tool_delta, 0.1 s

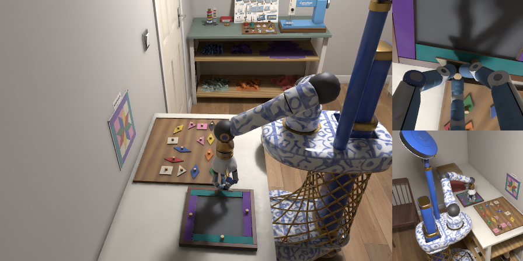R 66 855 825, -1 100 1, -91 -1 42, 7, tips 0 -11 146, 10 5 146, -10 6 146. Base. Camera 1717, -3 59 81, 100 5 0

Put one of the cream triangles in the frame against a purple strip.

R533463500500501537493t500508496i490494494m510495494 B500500500
